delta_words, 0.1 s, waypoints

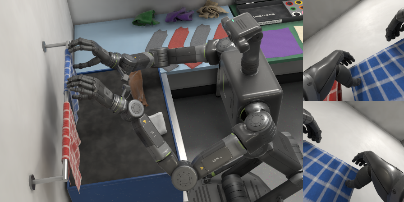R -351 939 1155, -96 0 -29, 0 -100 0, 66, tips 15 6 124, 21 87 125, 4 87 125, -13 88 122, -27 89 109. L -330 937 985, -100 1 2, 1 100 0, 60, tips 15 -10 124, 21 -84 125, 4 -84 125, -13 -85 122, -28 -86 110. Base. Camera 2286, -4 72 70, 100 6 0

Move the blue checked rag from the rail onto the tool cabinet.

R left 1 down 1 open 1t500500500i500500500m500499500r500500500l500500500 L away 1 tipright 1 close 1t500500500i500500500m500501500r500501500 B500500500
